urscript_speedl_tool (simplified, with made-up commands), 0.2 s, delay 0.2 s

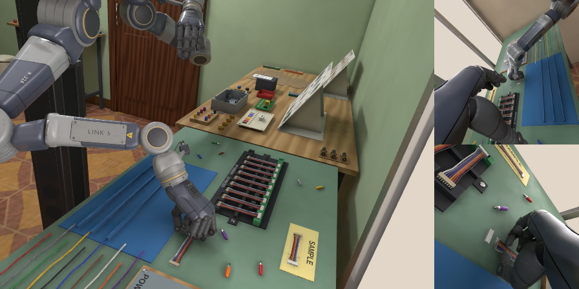R 3 492 516, -7 98 -20, 94 0 -35, 3, tips 18 34 106, 19 59 108, 7 45 65, -10 43 58, -22 41 53. L -82 173 934, 1 97 -26, -5 26 97, 96, tips 15 12 123, 21 -106 124, 4 -106 125, -13 -107 122, -28 -104 102. Base. Camera 490, 5 44 90, 99 -12 0

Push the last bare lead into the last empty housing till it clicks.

right: speedl(in_tool([0.024, 0.007, -0.001, -0.03, 0.00, -0.16]), a=5)
right: rq_move(255)
right: set_thumb([0.000, 0.000, 0.000])
right: set_index([0.000, 0.000, 0.000])
right: set_middle([0.000, 0.000, 0.000])
right: set_ring([0.000, 0.000, 0.000])
right: set_little([0.000, 0.000, 0.000])
left: speedl(in_tool([0.000, 0.000, 0.000, 0.00, 0.00, 0.00]), a=5)
left: rq_move(0)
left: set_thumb([0.000, 0.000, 0.000])
left: set_index([0.000, 0.000, 0.000])
left: set_middle([0.000, 0.000, 0.000])
left: set_ring([0.000, 0.000, 0.000])
left: set_little([0.000, 0.000, 0.000])
set_base([0.000, 0.000, 0.00])
